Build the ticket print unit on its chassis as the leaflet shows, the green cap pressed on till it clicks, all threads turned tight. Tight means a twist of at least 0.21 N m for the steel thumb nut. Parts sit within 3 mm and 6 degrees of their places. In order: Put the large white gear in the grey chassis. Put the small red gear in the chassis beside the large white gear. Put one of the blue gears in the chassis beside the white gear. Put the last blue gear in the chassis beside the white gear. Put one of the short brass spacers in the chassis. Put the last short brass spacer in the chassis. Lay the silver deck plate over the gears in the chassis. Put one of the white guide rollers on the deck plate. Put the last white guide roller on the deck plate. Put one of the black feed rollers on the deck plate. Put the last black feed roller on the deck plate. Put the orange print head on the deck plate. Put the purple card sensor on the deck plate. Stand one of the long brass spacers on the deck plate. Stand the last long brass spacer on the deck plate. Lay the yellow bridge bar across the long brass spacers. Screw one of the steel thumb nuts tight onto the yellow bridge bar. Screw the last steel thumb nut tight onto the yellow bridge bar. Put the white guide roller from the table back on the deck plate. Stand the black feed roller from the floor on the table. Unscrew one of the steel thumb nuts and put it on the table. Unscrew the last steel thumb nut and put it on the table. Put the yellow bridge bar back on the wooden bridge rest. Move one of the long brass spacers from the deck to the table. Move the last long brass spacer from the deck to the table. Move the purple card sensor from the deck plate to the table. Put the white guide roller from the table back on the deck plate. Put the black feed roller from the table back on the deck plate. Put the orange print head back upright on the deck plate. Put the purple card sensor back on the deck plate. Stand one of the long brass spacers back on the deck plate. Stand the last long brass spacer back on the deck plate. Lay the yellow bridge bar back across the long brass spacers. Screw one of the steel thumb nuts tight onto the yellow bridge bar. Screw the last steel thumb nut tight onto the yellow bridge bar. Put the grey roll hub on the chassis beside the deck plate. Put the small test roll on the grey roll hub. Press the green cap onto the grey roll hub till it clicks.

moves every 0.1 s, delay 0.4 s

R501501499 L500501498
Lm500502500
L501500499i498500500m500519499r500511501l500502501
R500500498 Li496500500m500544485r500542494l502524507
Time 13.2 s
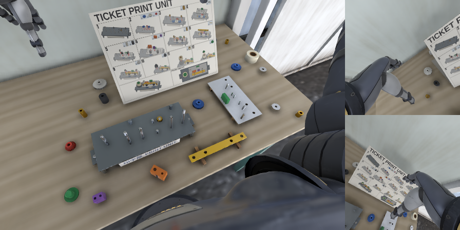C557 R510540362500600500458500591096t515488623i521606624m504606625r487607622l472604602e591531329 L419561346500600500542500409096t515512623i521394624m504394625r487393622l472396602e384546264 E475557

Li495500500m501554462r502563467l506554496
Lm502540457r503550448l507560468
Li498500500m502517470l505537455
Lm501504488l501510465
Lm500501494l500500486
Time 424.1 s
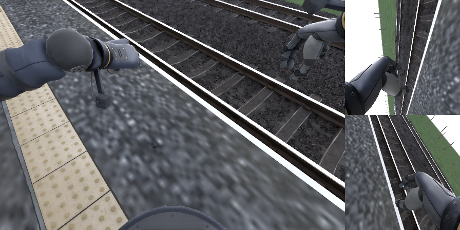C550 R573561339500600500508500600036t515521625i523572625m506573625r490540566l479539559e632538265 L463577362468571563411500455026t515481624i515424625m507456574r491460566l479460559e384556291 E500550

R500520500e498520503 L500519499e501521502
R500523500e499523504 L500523499e501525502
R500522499e499522503 L500522499e502523501
R500521499e499520503 L500521499e501522501
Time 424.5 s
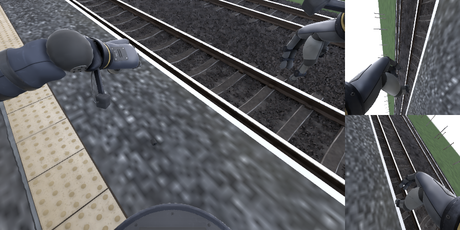C550 R573562339500600500508500600036t515521625i523572625m506573625r490540566l479539559e632538266 L462577362468571563411500454026t515481624i515424625m507456574r491460566l479460559e384557291 E500550

R500519499e499519503 L500519499e501520501
R500519499e499518503 L500518500e501519501
R500517499e499517503 L500517500e501518501
R500516499e498516503 L500517499e501518501
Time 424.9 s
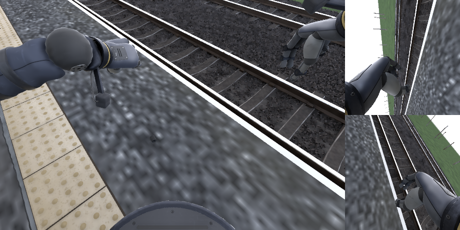C550 R573561340500600500508500600036t515521625i523572625m506573625r490540566l479539559e632538266 L462577362468571563411499454026t515481624i515424625m507456574r491460566l479460559e384556291 E500550

R500519499e498519503 L500520499e501520501
R500521499e498521503 L500521499e501522501
R500519500e498521504 L500518500e502522502
R500513500e498516504 L500512499e502518502
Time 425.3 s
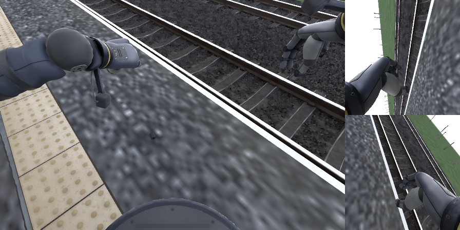C550 R573562340500600500508500600036t515521625i523572625m506573625r490540566l479539559e632538266 L462577362468571563411500454026t515481624i515424625m507456574r491460566l479460559e384557291 E500550

R500507499e498509504 L500507499
hold
hold
L501511501t500503500i500498500
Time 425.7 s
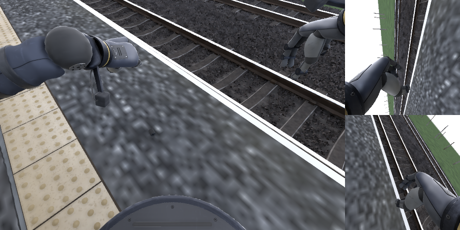C550 R573560340500600500508500600036t515521625i523572625m506573625r490540566l479539559e632537266 L462576362467571563411499454026t515481624i515424625m507456574r491460566l479460559e384556292 E500550

L502523503
L503537505i500498500
L504545507
L505552508
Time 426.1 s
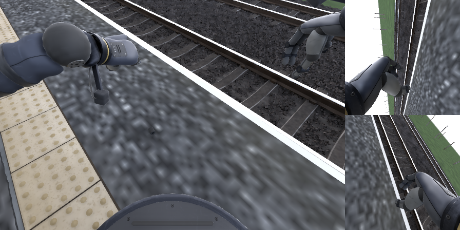C550 R573559340500600500508500600036t515521625i523572625m506573625r490540566l479539559e632537266 L462575362468571563411500454026t515481624i515424625m507456574r491460566l479460559e384555292 E500550

L505554508
L505555508e508524501
L505554508
L505554508
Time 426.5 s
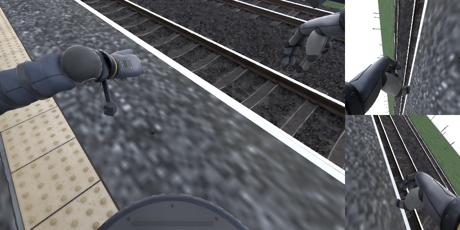C550 R573559340500600500508500600036t515521625i523572625m506573625r490540566l479539559e632537266 L463586364467571563411499454030t515484624i515422625m507456574r491460566l479460559e385562292 E500550

L504554508501499500500
L505554508
L505554508
L505554508
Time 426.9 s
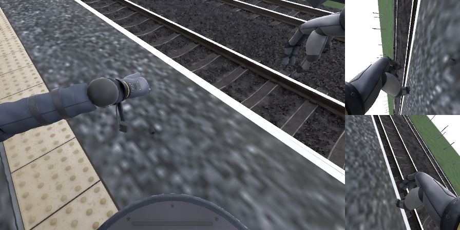C550 R573559340500600500508500600036t515521625i523572625m506573625r490540566l479539559e632537266 L466611368467571563411499454030t515484624i515422625m507456574r491460566l479460559e388573292 E500550

L505554508e519525499
L505554508500500499500e521525499
L505553508e524526499
L505551508
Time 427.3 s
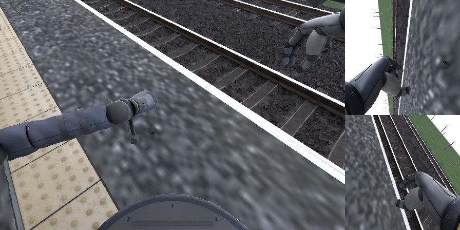C550 R573559340500600500508500600036t515521625i523572625m506573625r490540566l479539559e632537266 L468631372467571563411499453030t515484624i515422625m507456574r491460566l479460559e394585291 E500550

L504546507
L503535505
L502523503
L501511502
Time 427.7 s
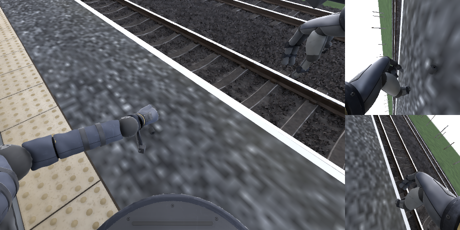C550 R573559340500600500508500600036t515521625i523572625m506573625r490540566l479539559e632537266 L470655375467571562412500453030t515484624i515422625m507456574r491460566l479460559e402596291 E500550

L500504500
hold
hold
L500500500
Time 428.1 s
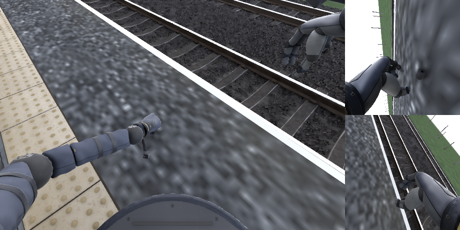C550 R573559340500600500508500600036t515521625i523572625m506573625r490540566l479539559e632537266 L471673378467571562412500453030t515484624i515422625m507456574r491460566l479460559e411604289 E500550

hold
hold
L500500501
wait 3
L500508499500499500500t500497500i500502500
L501516499t501492499i501507499m500500499r500500499l500500499
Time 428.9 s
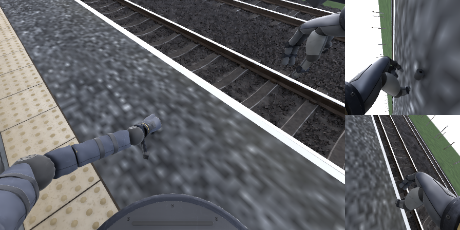C550 R573559340500600500508500600036t515521625i523572625m506573625r490540566l479539559e632537266 L471674379467571562412500453030t515484624i515422625m507456574r491460566l479460559e411605289 E500550

L501520499t500497500i500502500m500500501r499500500l500501500
L501519499501499500500t500492499i500507499m500500499r500500499l500500499
L500518500t499502501i499498501m499500501r500500501l500500501
L501517499t500503501
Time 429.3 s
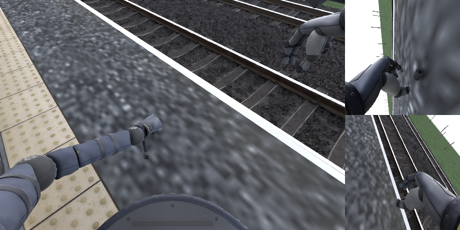C550 R573559340500600500508500600036t515521625i523572625m506573625r490540566l479539559e632537266 L471676379467571562412500453028t515483624i515423625m507456574r491460566l479460559e412605289 E500550

L500515500m500500501
L501514499
L500508500
hold
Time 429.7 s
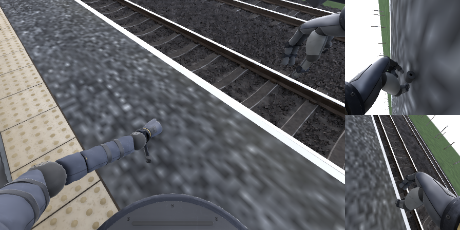C550 R573559340500600500508500600036t515521625i523572625m506573625r490540566l479539559e632537266 L472684379466571562412500452022t515478624i515427625m506456574r490460566l478461559e417610287 E500550

hold
hold
hold
L499500499
